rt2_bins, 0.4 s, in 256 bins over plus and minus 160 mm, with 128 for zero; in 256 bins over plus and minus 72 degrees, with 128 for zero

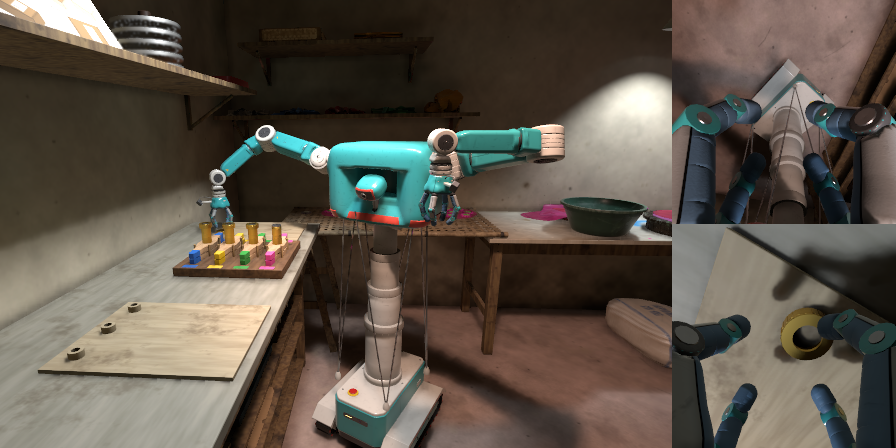R 235 -725 63, 0 1 -100, -98 -22 -1, 66, tips 0 -39 123, 39 0 123, 0 40 123, -39 0 123. L 342 332 239, -1 0 -100, 100 -4 -1, 45, tips 0 29 124, 30 0 123, 0 -29 123, -30 0 123. Base. Camera 1372 678 499, -80 -54 -25, -56 83 -1

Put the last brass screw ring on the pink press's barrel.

0 126 118 125 128 128 130 122 128 128 128 128 128 128 128 128 128 128 128 128 128 128 128 128 128 128 164 128 128 128 128 128 128 128 128 128 128 128 128 128 128 128
